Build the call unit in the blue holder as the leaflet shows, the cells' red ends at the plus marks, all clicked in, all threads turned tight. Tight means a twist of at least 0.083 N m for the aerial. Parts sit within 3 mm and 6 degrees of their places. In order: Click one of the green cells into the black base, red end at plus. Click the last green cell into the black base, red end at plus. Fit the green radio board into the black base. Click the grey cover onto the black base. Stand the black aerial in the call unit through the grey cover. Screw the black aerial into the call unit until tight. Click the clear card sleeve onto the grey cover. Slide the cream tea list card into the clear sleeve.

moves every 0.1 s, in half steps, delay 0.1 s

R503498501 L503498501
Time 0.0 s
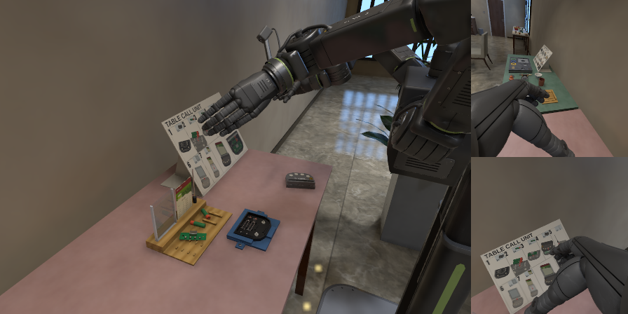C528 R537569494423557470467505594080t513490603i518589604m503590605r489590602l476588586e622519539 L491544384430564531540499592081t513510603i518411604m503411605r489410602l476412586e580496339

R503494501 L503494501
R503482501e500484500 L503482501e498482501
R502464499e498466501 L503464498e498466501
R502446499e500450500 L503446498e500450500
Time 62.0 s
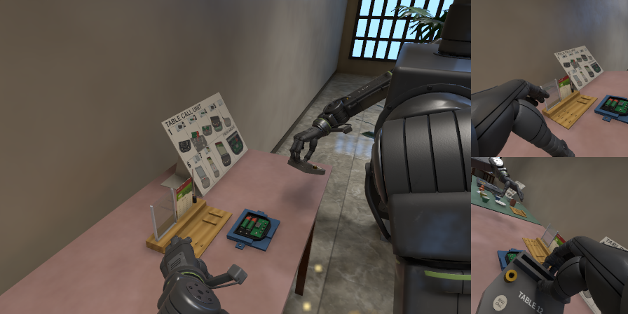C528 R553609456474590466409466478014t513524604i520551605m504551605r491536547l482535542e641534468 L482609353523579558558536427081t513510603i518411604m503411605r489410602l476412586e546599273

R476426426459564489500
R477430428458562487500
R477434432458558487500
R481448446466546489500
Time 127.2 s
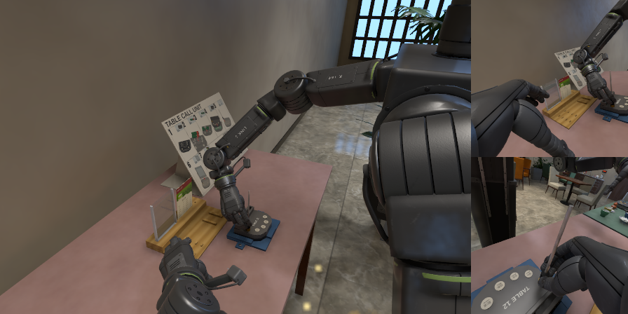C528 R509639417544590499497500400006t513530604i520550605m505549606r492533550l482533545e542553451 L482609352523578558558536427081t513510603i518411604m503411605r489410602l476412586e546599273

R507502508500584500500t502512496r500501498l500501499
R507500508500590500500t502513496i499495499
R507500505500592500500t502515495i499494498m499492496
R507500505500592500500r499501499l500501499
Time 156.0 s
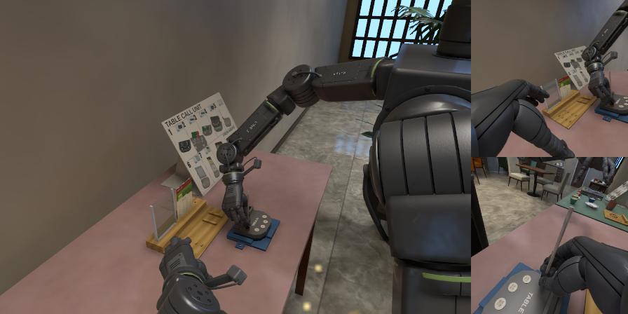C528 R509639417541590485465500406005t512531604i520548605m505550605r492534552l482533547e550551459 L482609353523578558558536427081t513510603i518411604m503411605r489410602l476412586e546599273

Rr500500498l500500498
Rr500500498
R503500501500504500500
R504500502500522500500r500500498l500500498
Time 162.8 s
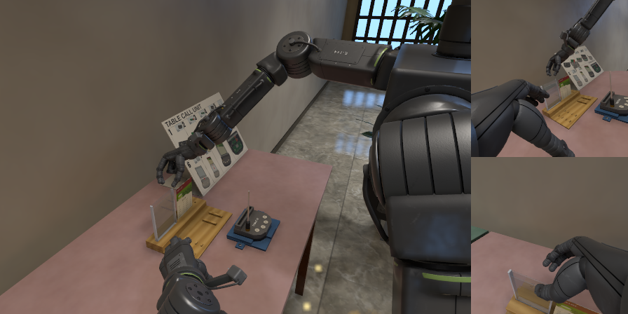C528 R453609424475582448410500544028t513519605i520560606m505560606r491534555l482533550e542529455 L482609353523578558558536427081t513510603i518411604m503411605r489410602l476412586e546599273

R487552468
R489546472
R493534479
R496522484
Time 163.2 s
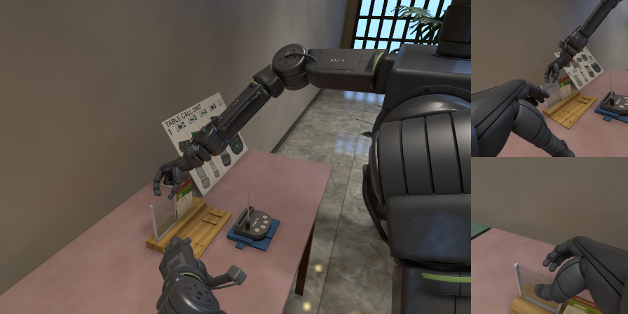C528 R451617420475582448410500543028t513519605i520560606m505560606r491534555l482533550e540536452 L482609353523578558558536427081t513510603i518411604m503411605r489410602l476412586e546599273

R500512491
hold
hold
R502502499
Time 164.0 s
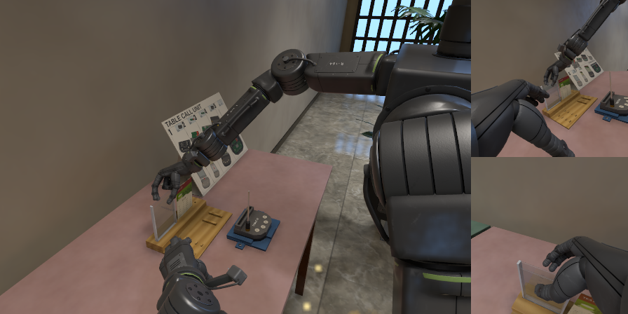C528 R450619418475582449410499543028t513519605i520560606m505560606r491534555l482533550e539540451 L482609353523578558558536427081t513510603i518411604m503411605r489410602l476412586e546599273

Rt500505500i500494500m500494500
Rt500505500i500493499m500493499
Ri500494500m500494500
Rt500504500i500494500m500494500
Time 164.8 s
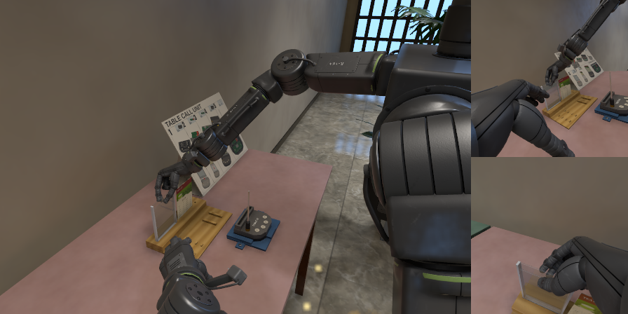C528 R450619418475582449410499543005t513529605i520546606m505546606r491534555l482533550e539540451 L482609353523578558558536427081t513510603i518411604m503411605r489410602l476412586e546599273

Rt501509497i499495498m500496497r501500500
Rt502515494i498492497m499492496r500500498l501500498
Rt502518492i498490496m499491495
Rt502518493m499492496r500500498
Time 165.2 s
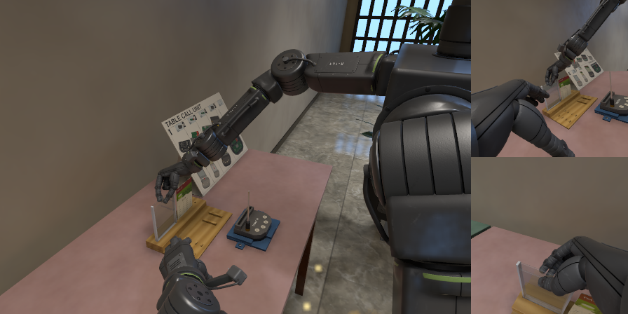C528 R450619418475582449410500543002t513530604i520545605m505546605r492534554l482533549e539540451 L482609353523578558558536427081t513510603i518411604m503411605r489410602l476412586e546599273

Rr500500498l501500498
Rt501512496i498494498m500495498r500500498
Rt501513496r500500498l500500498
Rr500500498l500500498
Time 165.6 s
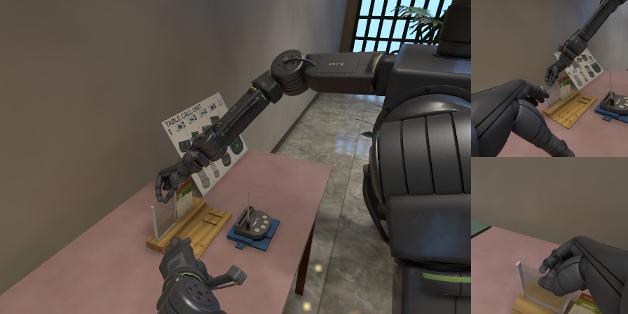C528 R450619418475582448410500543002t513530604i521545605m505546605r492534551l483533546e539540451 L482609353523578558558536427081t513510603i518411604m503411605r489410602l476412586e546599273

Rr500500498
hold
R502496499r500501498l500501498
R502482499t501513495i498493497m500494497
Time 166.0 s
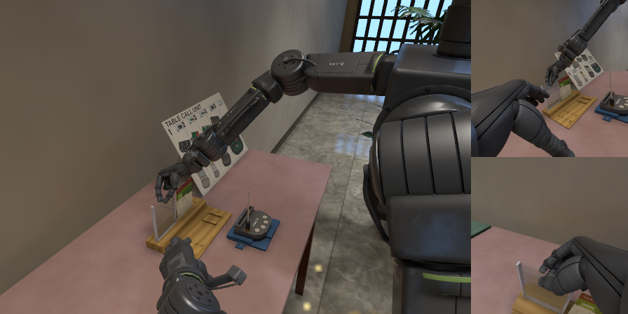C528 R450619418475582448410500543002t513530604i520545605m505546605r492534549l482533545e539540451 L482609353523578558558536427081t513510603i518411604m503411605r489410602l476412586e546599273

R506460499
R524436498r500501499l500501499
R546422497
R584434494t502514494
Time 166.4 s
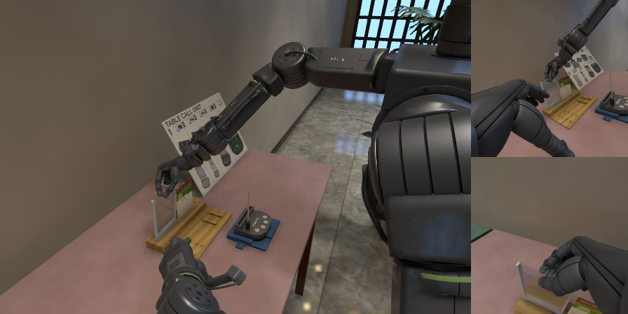C528 R451613418475582449410500543002t513530604i520545605m505546605r492535548l482534543e540535452 L481610353523578558558536427081t513510603i518411604m503411605r489410602l476412586e546599273

R615452492t502516494i498492497m499493497r499501499
R636468492t502518493i498491497m499492496
R643476497
R646480502
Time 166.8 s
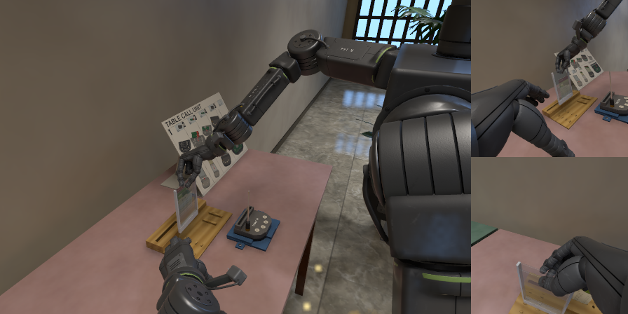C528 R469605417475582449410499544002t513531604i519545606m505546605r491536547l482535543e551529463 L482609353523578558558536427081t513510603i518411604m503411605r489410602l476412586e546599273

R646480509
R644478522e629504557
R637478535e647510552
R619486554e653516542
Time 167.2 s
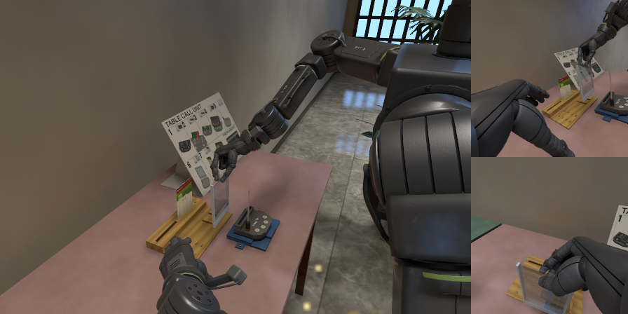C528 R493602419475582449410499544002t513531604i519545606m505546605r491536547l482535543e570529475 L482609353523578558558536427081t513510603i518411604m503411605r489410602l476412586e546599273

R598498566e644522526
R564522556e601534511
R535540533e552540503
R514538513
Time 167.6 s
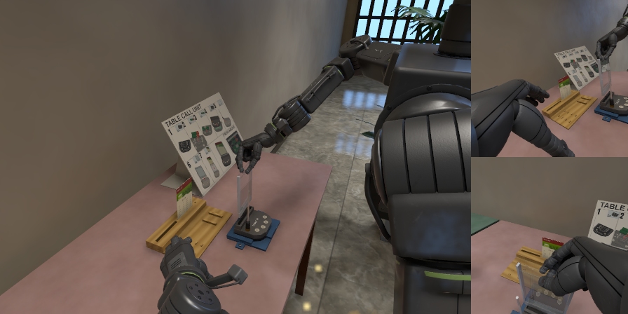C528 R508602429475582448410499543002t513531604i519545606m505546605r491536547l482535543e593533480 L482609353523579558558536427081t513510603i518411604m503411605r489410602l476412586e546599273

R504522502
Rt501512496i499493497m500495498
hold
hold
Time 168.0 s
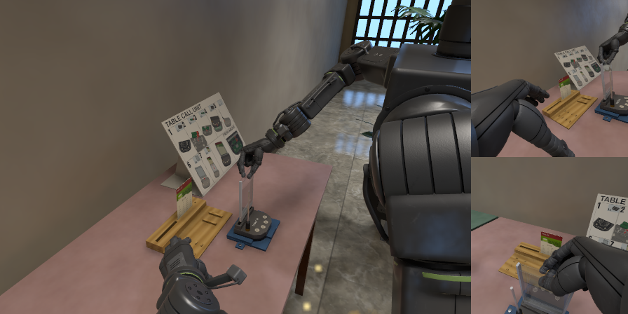C528 R508606429475582448410500543002t513530604i520545606m505546605r491536547l482535543e596537480 L482609353523579558558536427081t513510603i518411604m503411605r489410602l476412586e546599273

Rm500494497
R498498497502502499500
R492498491506506494500
R490500487509508492500
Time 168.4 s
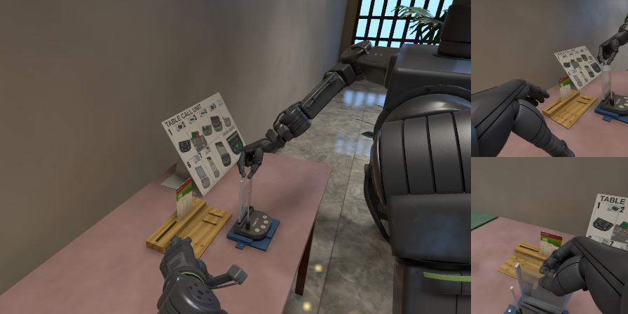C528 R508606429475582449410500543002t512530604i520545605m505546605r491536547l482535543e596537480 L482609353523579558558536427081t513510603i518411604m503411605r489410602l476412586e546599273

R493502488509506492500
R495506491507502496500
R500508496
R501508497
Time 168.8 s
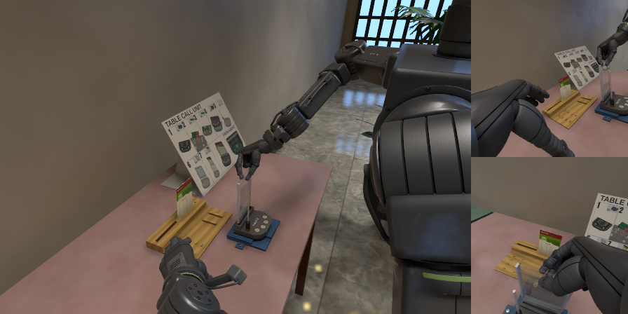C528 R507607428477585453411501546002t512530604i520545605m505546605r491536547l482535543e591537480 L482609353523579558558536427081t513510603i518411604m503411605r489410602l476412586e546599273

R502508499
R502508499
R501506497
R502504499498500501500
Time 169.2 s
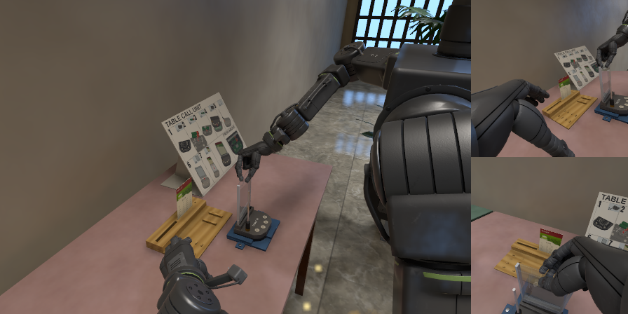C528 R507608428477585454411501546002t512530604i520545605m505546605r491536547l482535543e590538479 L482609353523579558558536427081t513510603i518411604m503411605r489410602l476412586e546599273

R503504501497500502500t503515494
R505506504493500504500t503517494i498493497m499493497
R507508508491500505500t503518493i498492496m499492496
R507510508
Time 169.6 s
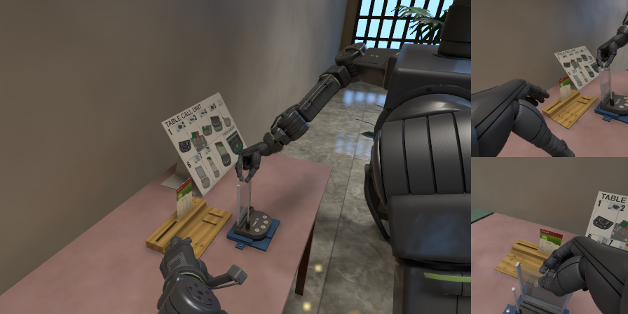C528 R507609428476584452411501546002t513531604i520545605m505546605r491536547l482535543e591538480 L482609353523579558558536427081t513510603i518411604m503411605r489410602l476412586e546599273

R506510506494500501500
R505506504t502512496i499494498m500495498
R504504502t502514495i498493497m500494497
R503504501498500501500t502516494i498492497m500493497
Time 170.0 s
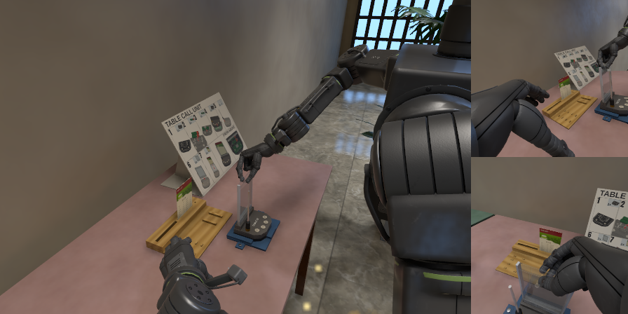C528 R507610429475582449411501546002t513531604i520545605m505546605r491536547l482535543e594540480 L482609353523579558558536427081t513510603i518411604m503411605r489410602l476412586e546599273

Rt502518493i498491496m500492496
hold
hold
R502508499t502521491i497490496m499491495
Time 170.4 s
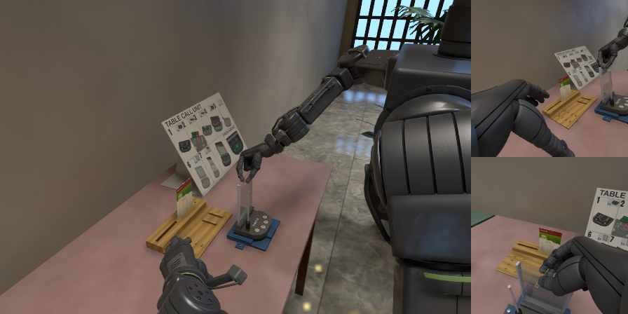C528 R508610430474582448411501546002t514531604i520545605m506546605r491536547l482535543e594540480 L482609353523579558558536427081t513510603i518411604m503411605r489410602l476412586e546599273

R502514499t503527487i496486494m498488493
R502518496t503528486m498487493
R501520495
R500520496
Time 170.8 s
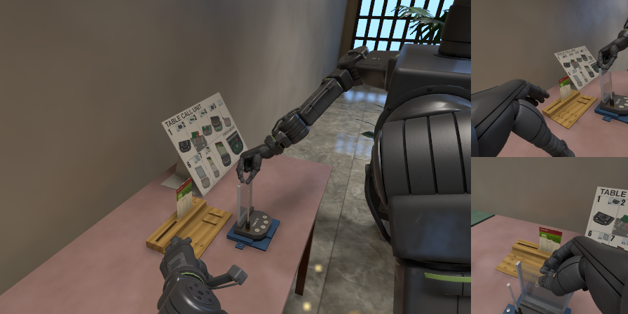C528 R508611429474582448411501546001t513531604i519545605m505545605r491536547l482535543e594541480 L482609353523579558558536427081t513510603i518411604m503411605r489410602l476412586e546599273

R500522496i498485493
R500524496
R500526496
R498522497
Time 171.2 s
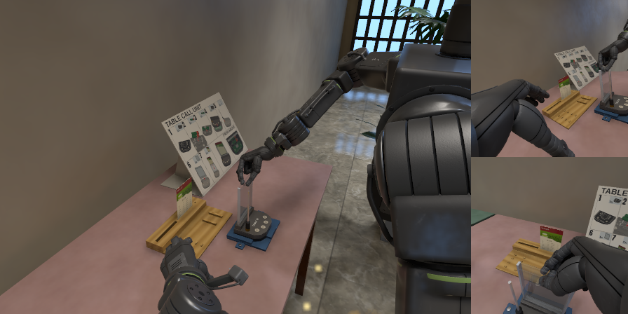C528 R507613429474582449411500545001t513531604i518545605m503545605r491536546l482535543e594542479 L482609352523578558558537427081t513510603i518411604m503411605r489410602l476412586e546599273

hold
hold
hold
hold
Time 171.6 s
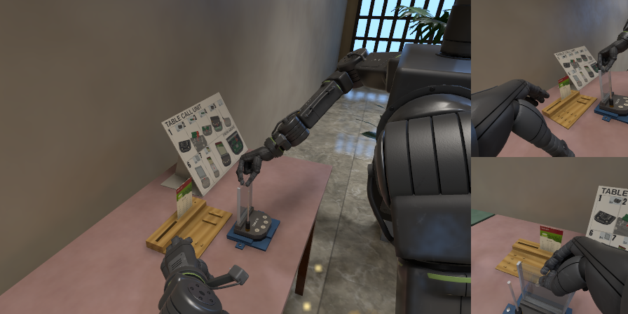C528 R507613429474582449411500545001t513531604i517545605m503545605r491536546l482535542e593542479 L482609353523579558558537427081t513510603i518411604m503411605r489410602l476412586e546599273

R501520497499502498500
R502522499
hold
hold
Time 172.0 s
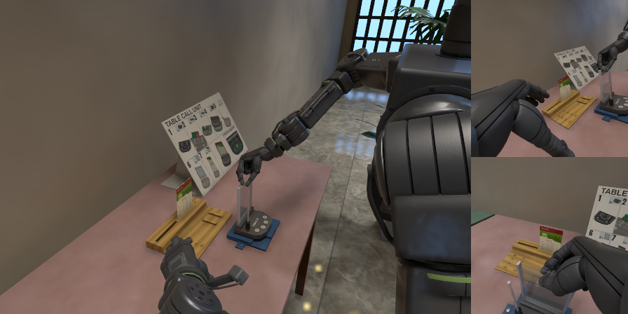C528 R507613429474582449411500546001t513531604i517545605m503545604r491536546l482535542e594543479 L482609352523578558558537427081t513510603i518411604m503411605r489410602l476412586e546599273

R500522496
R498522492
hold
hold
